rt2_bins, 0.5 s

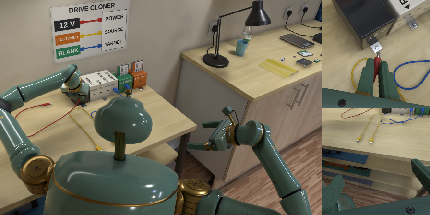R 360 -242 222, 41 76 -50, 91 -41 11, 110. L 674 277 82, 54 -1 -84, -2 -100 -1, 9. Base. Camera -540 -116 938, 82 1 -57, 10 -99 12

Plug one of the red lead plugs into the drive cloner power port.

0 128 128 128 128 128 128 0 149 100 129 128 127 200 255 128 128 128
